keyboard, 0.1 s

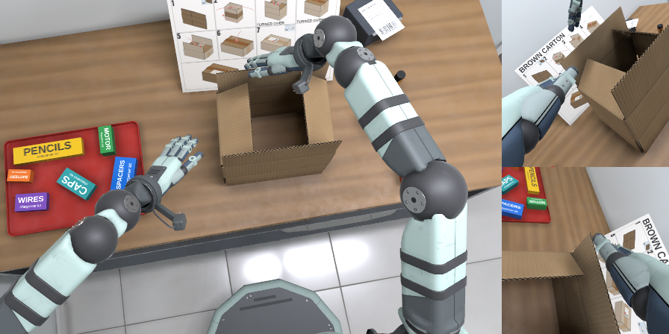R 66 882 398, 2 94 -33, -75 24 61, 25, tips 47 87 63, 22 120 82, 4 129 86, -14 119 85. L -119 899 206, 32 94 -6, -17 0 -99, 25, tips 47 -87 63, 22 -121 81, 4 -128 86, -15 -122 81. Base. Camera 1222, 1 97 26, 100 -1 0

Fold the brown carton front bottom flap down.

R> a3 f3 w1 i3 q6 l1 x1 L> a7 f4 s10 i3 e5 j3 x1
